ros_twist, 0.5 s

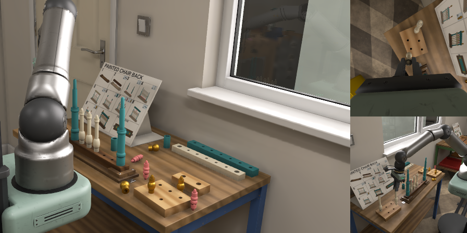R 373 590 214, 7 19 -98, 92 -40 -1, 17. Base. Camera -441 -921 657, 68 66 -31, 71 -70 7

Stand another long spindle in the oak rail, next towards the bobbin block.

twist: {linear: {x: -0.061, y: -0.227, z: 0.034}, angular: {x: -0.08, y: 0.04, z: -0.93}}
gripper: {position: 0.000}
cmd_vel: {linear: {x: 0.000, y: 0.000}, angular: {z: 0.000}}
